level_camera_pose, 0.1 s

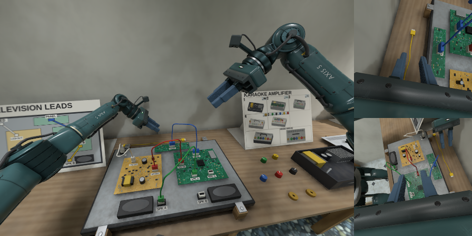R 112 134 333, -71 70 -5, -6 1 100, 33. L -104 350 498, 71 70 10, 14 1 -99, 28. Base. Camera 461, 0 51 86, 100 0 0
R528534333429570495494501600033 L474587375571570510514501401028 B500500500

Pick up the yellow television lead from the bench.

L472593375571570511514501401028
